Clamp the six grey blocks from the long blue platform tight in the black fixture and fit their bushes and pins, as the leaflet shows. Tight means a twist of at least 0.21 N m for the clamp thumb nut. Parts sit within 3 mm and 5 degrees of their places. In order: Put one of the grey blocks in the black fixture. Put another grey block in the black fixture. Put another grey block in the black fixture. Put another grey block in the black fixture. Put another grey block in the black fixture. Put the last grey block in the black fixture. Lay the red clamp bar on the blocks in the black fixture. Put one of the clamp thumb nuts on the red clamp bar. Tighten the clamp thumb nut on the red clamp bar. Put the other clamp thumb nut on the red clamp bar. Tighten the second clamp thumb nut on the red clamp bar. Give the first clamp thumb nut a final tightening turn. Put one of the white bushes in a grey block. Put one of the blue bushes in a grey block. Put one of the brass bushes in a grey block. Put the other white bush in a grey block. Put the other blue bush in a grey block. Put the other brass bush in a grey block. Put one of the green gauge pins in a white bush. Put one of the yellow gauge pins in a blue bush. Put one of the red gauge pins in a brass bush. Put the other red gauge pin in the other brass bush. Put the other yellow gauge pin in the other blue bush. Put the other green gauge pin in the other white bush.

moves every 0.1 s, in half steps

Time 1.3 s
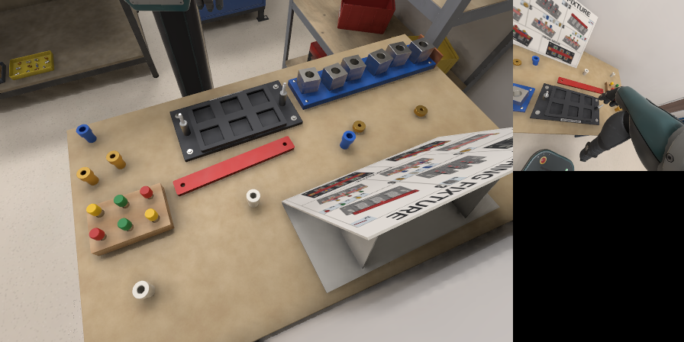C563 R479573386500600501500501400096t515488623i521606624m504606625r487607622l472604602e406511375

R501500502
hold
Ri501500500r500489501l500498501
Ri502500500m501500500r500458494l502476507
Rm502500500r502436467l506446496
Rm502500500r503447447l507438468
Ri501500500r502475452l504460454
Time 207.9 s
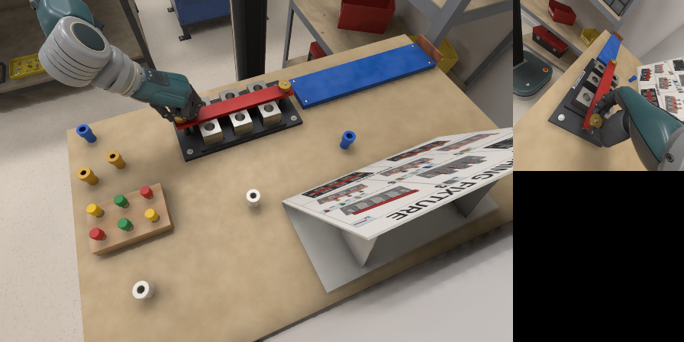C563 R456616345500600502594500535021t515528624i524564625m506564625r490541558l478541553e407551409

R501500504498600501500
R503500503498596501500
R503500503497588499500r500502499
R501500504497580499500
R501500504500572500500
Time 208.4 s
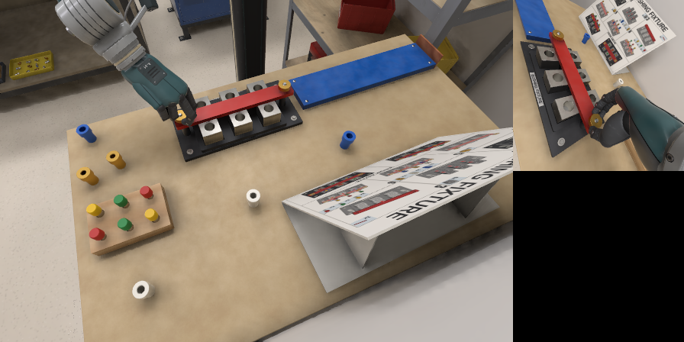C563 R456617345500600501587500450021t515528624i524564625m506564625r490543556l478541551e394550424

R503500503500570500500
R503500503500568500500
R504500505500568500500
R501500504501570502500
R501500504501576502500
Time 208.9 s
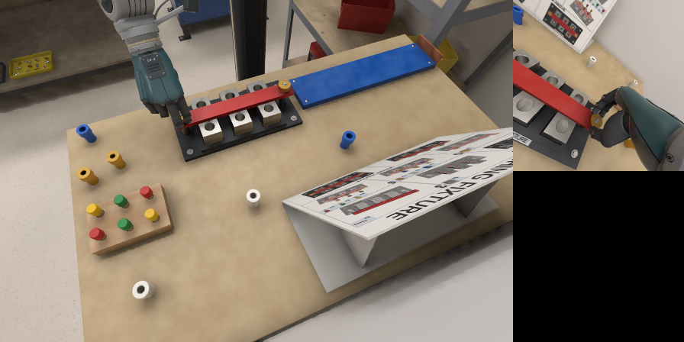C563 R456617345501600501532501405021t513528624i524564625m506565625r490543556l478541551e392550427

R501500504499582503500
R501500504501590502500
R501500502501598502500
R501500502501602502500
R501500504501602502500
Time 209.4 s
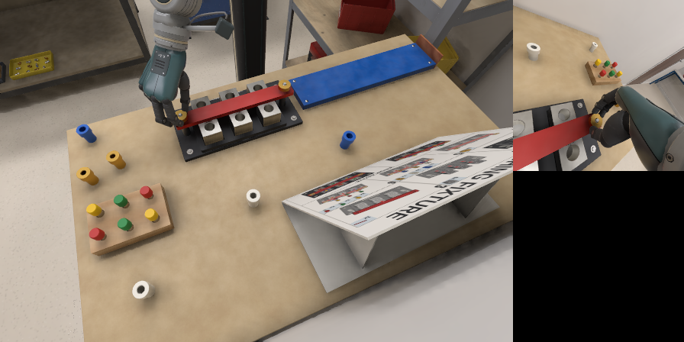C563 R456617345501600500459501409021t514528624i524564625m506565625r490543556l478541551e401551414

R501500504503602501500t505521493i498489496
R501500504503602503500
R501500504503604503500
R501498504503602501500
R501498504503592501500e562466456
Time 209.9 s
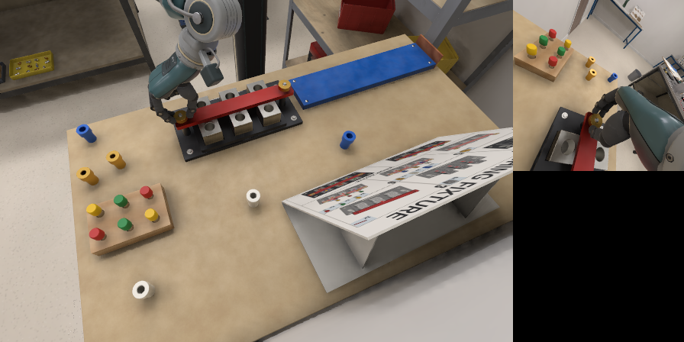C563 R456617345501600500401501489021t515528624i523564625m506565625r490543556l478541551e418556400

R501498504503580501500e554456464
R501498504501550502500
R501498504503520501500
hold
hold
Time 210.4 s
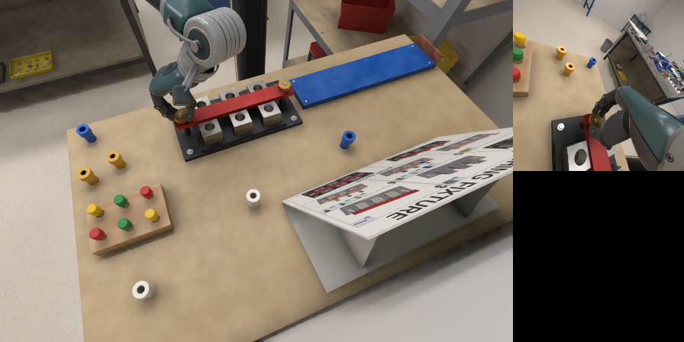C563 R456617345500600500404500528021t516528624i523564625m506565625r490543556l478541551e425550395

Rt502517495i499490497m500492497
Rt500506499i500496499m500497499
Rt500499500i500501500m500501500
Rt500499500
Rt500499500i499502500m500502500
Rt500498500i499502500m500502500
Rt500495500i500506500m500505500r500499501l500500501
Rt500495500i500507500m500505500r500498504l500500503
Ri500505500l500499503
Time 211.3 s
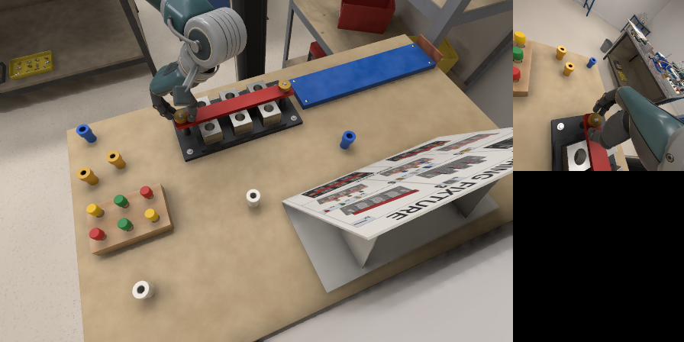C563 R456617345500600501404500528031t516523624i523570625m506570625r490543556l478541551e426550395

Ri500501500r500498506l501498506
R501498504500496500500r500500504l500499503
R501498502500470500500t499500500r500500504l500500503
R501498502500440500500r500500503l500500502
R500498504498418501500
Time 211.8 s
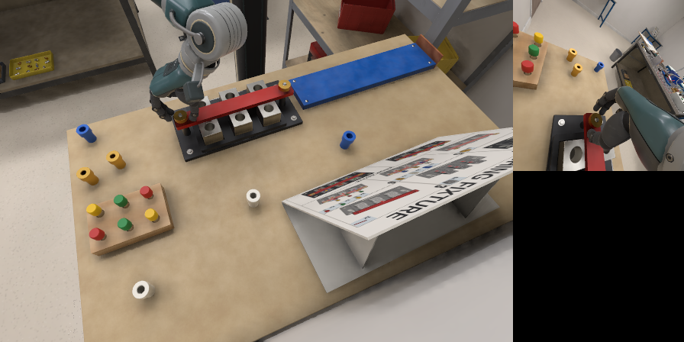C563 R456617345500600501400500505036t515521624i524573625m506572625r490541564l478540557e422550397

R501498504497404499500e443488540
R501498504500398500500r500500501l501500501
R501498504500398500500
R501500504500398500500
R501500502500398500500l500499501e436502568
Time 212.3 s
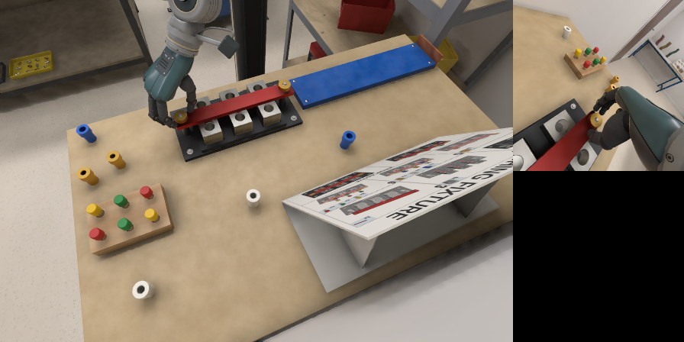C563 R456617345500600502436501423036t515521624i524573625m506572625r490541565l479540559e405549410

R501498502500396500500
R503498503499398498500
R501498504499408498500
R501498502499418498500
R501498502499424498500
